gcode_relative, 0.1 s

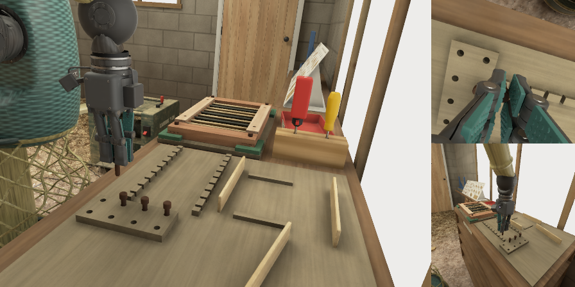R 500 -465 109, 0 2 -100, 21 98 2, 7. Base. Camera 693 -976 344, -3 93 -36, 100 6 7

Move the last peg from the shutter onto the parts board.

G91 G1 X-5.7 Y-7.7 Z-6.1 A0.0 B0.0 C0.0 S0.0
